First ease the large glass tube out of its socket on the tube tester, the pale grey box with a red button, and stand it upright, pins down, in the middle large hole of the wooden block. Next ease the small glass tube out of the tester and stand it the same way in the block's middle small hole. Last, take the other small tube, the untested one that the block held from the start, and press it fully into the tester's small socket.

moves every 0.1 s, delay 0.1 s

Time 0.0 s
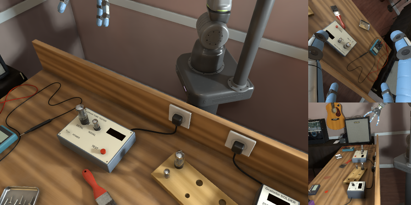C547 R445590426468576444413500550150t500414647i586500647m500586647r414500647e555552474

hold
R499506497499502499500t500506500i494500500m500494500r506500500
R498515492497506497500t500512500i489500500m500489500r511500500
R495528485495511495500i489500500m500489500r511500500
R494539479493515493500t500509499i489500499m500489499r510500499
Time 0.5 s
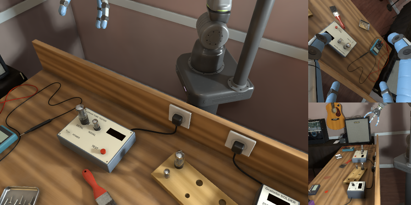C547 R445592425467576444415502552139t500423647i578500647m500578647r422500647e555552474

R492547475492518491500t500506500i489500500m500489500r511500500
R492551472491520490500t500506500i489500500m500489500r511500500
R491552472490521490500t500505500i488500500m500488500r512500500
R492553471490521490500t500506500i489500500m500489500r511500500
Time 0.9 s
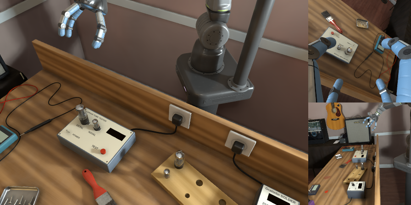C547 R442607417464574444428516567118t500431647i565500647m500565647r435500647e554552473

R492553472490521491500t500507500i489500500m500489500r511500500
R492553472490520490500t500508500i488500500m500488500r512500500
R492552472490520491500t500509500i488500500m500488500r512500500
R491553472490520490500t500509500i488500500m500488500r512500500
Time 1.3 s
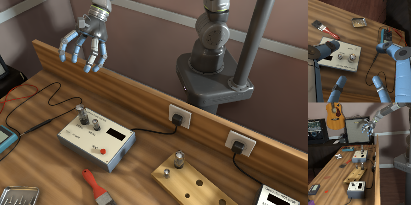C547 R439624408459572444447531579096t500440647i552500647m500552647r448500647e549552472

R492553471491521490500t500509500i488500500m500488500r512500500
R492552472491521490500t500509500i488500500m500488500r512500500
R493546475492518492500t500512500i494500500m500494500r506500500
R494538480493515493500t500512500i495500500m500495500r505500500
